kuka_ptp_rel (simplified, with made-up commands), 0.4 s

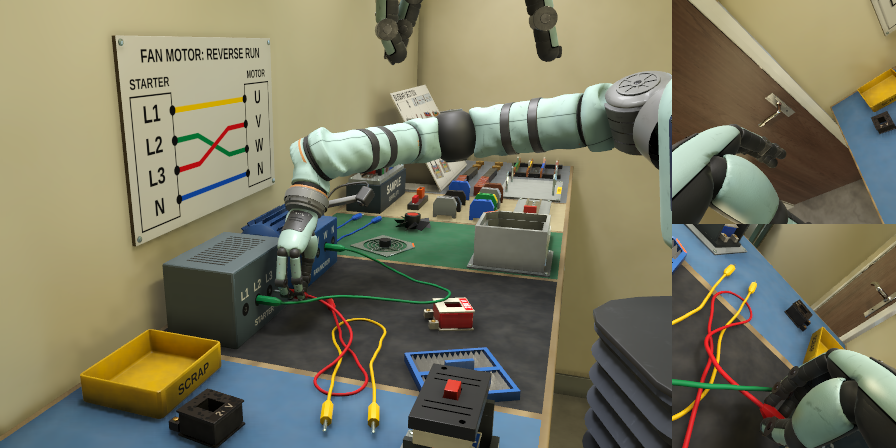R joints 73 52 -59 79 114 -65 -11, 596 -142 54, 0 0 -100, 44 90 0, 7, tips 13 29 104, 21 47 105, 5 50 104. L joints 134 95 -88 106 131 -101 71, 468 310 392, 0 0 -100, -100 0 0, 80, tips 13 6 105, 18 -86 105, 3 -86 105. Torso joints 220. Base. Camera 557 702 391, -2 -96 -27, -100 2 -1

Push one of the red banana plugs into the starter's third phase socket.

R: PTP_REL {A1 -0.09, A2 0.05, A3 0.13, A4 0.46, A5 -1.38, A6 0.72, A7 -0.78}
R: GRIP(0.0)
